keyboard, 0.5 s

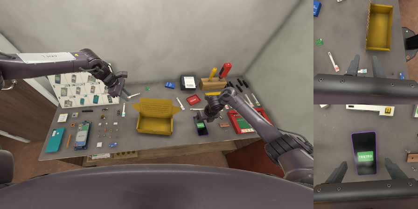R 299 745 346, 0 100 -1, 99 0 13, 90. L -164 583 423, 42 91 -4, -9 0 -100, 29. Base. Head 0 57. Camera 1612, 0 84 54, 100 0 0

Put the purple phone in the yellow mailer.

R> a1 f48 s1 x3
